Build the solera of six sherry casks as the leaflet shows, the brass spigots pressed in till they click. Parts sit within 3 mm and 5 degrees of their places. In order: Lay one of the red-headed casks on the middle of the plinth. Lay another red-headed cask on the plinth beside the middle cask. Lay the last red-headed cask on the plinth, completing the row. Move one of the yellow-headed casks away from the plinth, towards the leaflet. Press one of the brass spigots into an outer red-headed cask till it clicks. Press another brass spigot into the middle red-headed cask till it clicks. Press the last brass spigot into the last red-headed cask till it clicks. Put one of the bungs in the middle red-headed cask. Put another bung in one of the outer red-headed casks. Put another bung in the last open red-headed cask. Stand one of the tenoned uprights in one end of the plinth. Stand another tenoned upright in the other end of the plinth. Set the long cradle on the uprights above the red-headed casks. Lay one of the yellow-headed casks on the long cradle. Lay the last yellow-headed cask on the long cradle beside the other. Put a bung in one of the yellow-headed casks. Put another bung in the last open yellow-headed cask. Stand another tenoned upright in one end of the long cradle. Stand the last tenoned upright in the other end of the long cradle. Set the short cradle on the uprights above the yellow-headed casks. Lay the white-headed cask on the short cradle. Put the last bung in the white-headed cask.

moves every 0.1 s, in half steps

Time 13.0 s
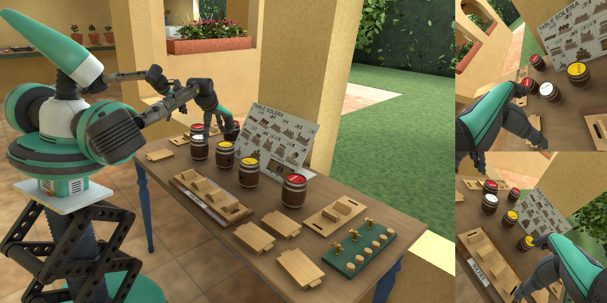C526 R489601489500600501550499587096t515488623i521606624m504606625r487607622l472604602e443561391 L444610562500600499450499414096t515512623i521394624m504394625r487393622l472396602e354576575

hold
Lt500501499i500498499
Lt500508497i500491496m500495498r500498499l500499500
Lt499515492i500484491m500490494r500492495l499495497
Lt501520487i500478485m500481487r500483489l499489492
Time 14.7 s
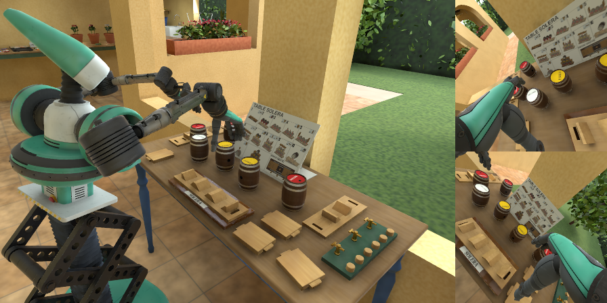C526 R499601471501600500556499583096t515488623i521606624m504606625r487607622l472604602e446561376 L459610547500600499444499417096t515536607i521370607m504369608r487369605l469375583e370576566

B487457466
B486454463
B485451461
B484450460
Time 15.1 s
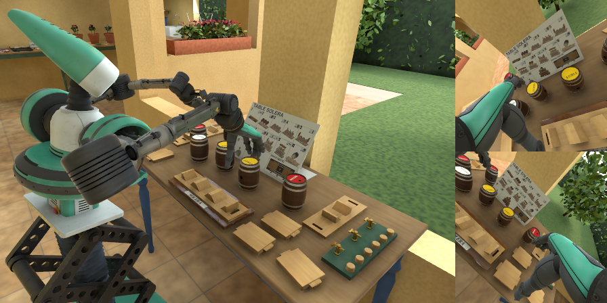C526 R512601442501600500564499577096t515488623i521606624m504606625r487607622l472604602e449561353 L480610522500600499435499424096t515536607i521370607m504369608r487369605l469375583e393576550

B485451461
B486454462
B487457465
B488460468
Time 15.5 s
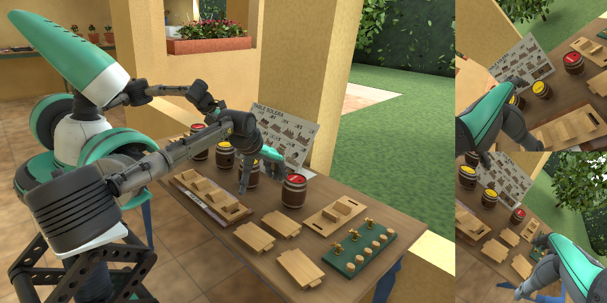C526 R522601410501600501572499569096t515488623i521606624m504606625r487607622l472604602e449561329 L499610493500600499427499431096t515536607i521370607m504369608r487369605l469375583e415576531

B490465472
B491471476
B493477482
B496484488
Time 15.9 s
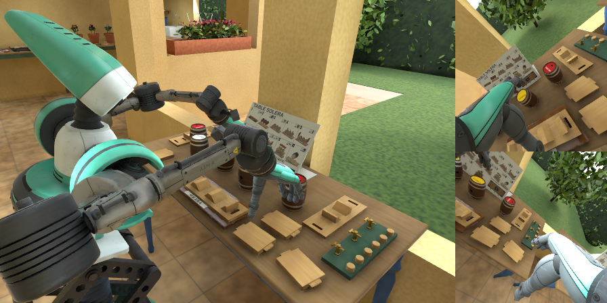C526 R526601389501600501577499564096t515488623i521606624m504606625r487607622l472604602e448561314 L509610474500600499423499436096t515536607i521370607m504369608r487369605l469375583e428576517

B498492494
hold
hold
hold
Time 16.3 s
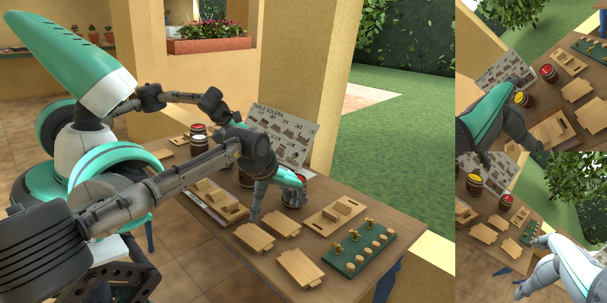C526 R526601387501600501577499563096t515488623i521606624m504606625r487607622l472604602e448561312 L510610471500600499422499437096t515536607i521370607m504369608r487369605l469375583e430576515

hold
hold
hold
hold
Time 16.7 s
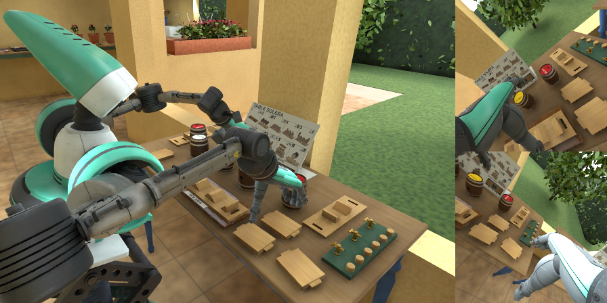C526 R526601386501600501577499563096t515488623i521606624m504606625r487607622l472604602e448561312 L510610471500600499422499437096t515536607i521370607m504369608r487369605l469375583e430576515

L505506506496500498500t500499501i500501501m500501501r500501501l500501501
L515514511492498496500t500493506i500507506m500507506r500507506l502505506
L530520519487496490500t500488510i500512510m500512510r500512510l503509510
L539524524481494484500t500489509i500512510m500512510r500512510l502508509
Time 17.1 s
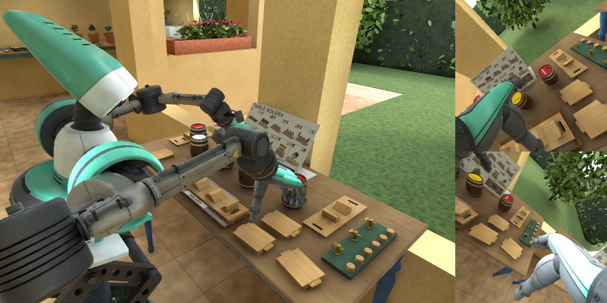C526 R526601387501600501577499563096t515488623i521606624m504606625r487607622l472604602e448561312 L513612473503600494423498436096t515531612i521376612m504375613r487375610l471379589e429579516

L547522528479492478500t500491506i500512509m500512509r500512508l501509508
L550520528478490474500t500494503i500506504m500506504r500506504l500504504
L551518530477490473500i500505503m500505503r500505503l500505504
L551518530477490473500t500496502r500502501e482534516
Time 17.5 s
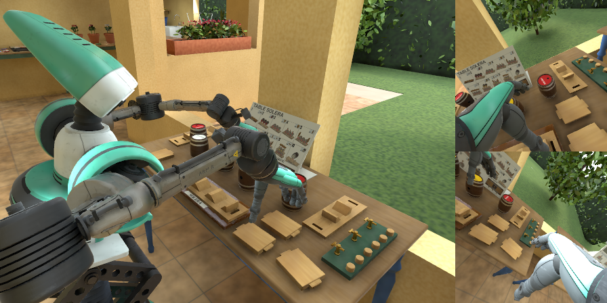C526 R526601387501600501577499563096t515488623i521606624m504606625r487607622l472604602e448561312 L524616478520596479427500432096t515521618i521387620m504386621r487386618l472387596e427587519

L553516531477490473500t500499501i500504502m500503501l500503502
L551516530477490470500t500491502i500509503m500506501
L553520528477490470500t500503499i500500499m500500499
L554520530477490473500t500501500i500497499m500498500
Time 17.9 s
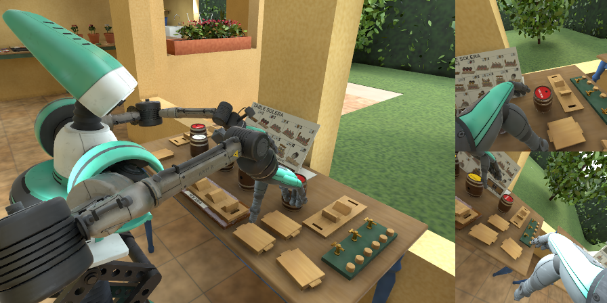C526 R526601387501600500577499563096t515488623i521606624m504606625r487607622l472604602e448561312 L536620484540585466432502427096t515515620i521394623m504391623r487387618l472390598e425595521

L553520528477490473500t500503499
L553518528475490471500m500499500
L553520528477490470500e502536490
L553520528478488471500
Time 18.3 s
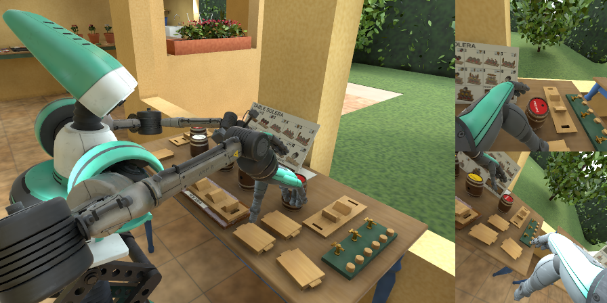C526 R526601387501600500577499563096t515488623i521606624m504606625r487607622l472604602e448561312 L548623490557569456438501422096t515518620i521388621m504388622r487387618l472390598e425603519

L552520524478490474500
L548522522479490476500
L535528517483492480500
L523534512488494486500
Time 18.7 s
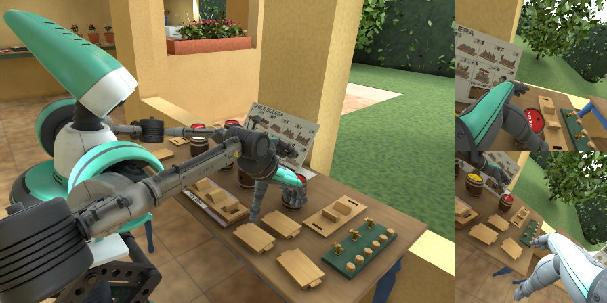C526 R526601387501600500577499563096t515488623i521606624m504606625r487607622l472604602e448561312 L558628494570552451443499418096t515518619i521388621m504388622r487387618l472390598e427610514

L512530505
L506524500499498496500
L502512499
hold
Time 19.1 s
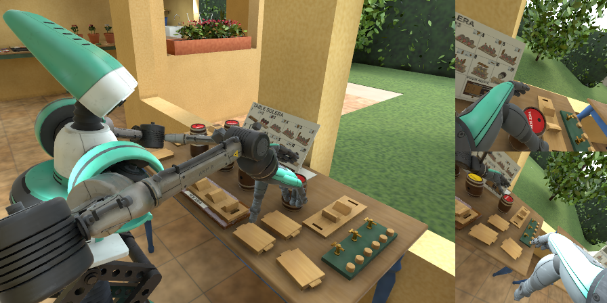C526 R526601387501600500577499563096t515488623i521606624m504606625r487607622l472604602e448561312 L560633495572548451444500417096t515518619i521388621m504388622r487387618l472390598e428614512

L500500500
hold
L500500500
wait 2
L500504500
L502510499
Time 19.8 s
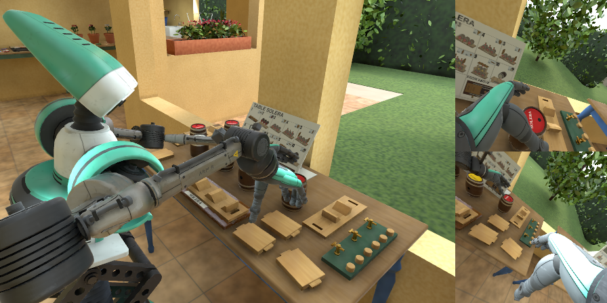C526 R526601387501600500577499563096t515488623i521606624m504606625r487607622l472604602e448561312 L560633495573548451444500417096t515518619i521388621m504388622r487387618l472390598e428614512

L503518500
L504526499497502500500
L506538498e505508490
L508546494
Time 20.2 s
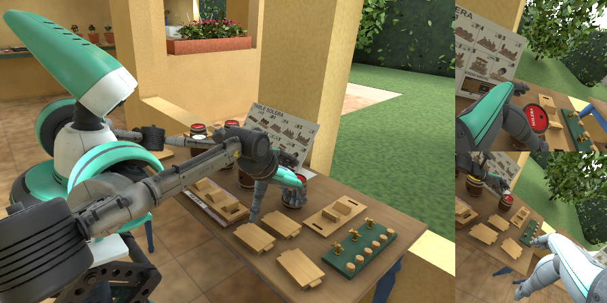C526 R526601387501600500577499563096t515488623i521606624m504606625r487607622l472604602e448561312 L561639495572548450443499418096t515518619i521388621m504388622r487387618l472390598e428616510

L509548492
L509550492
L508554494
L508554494
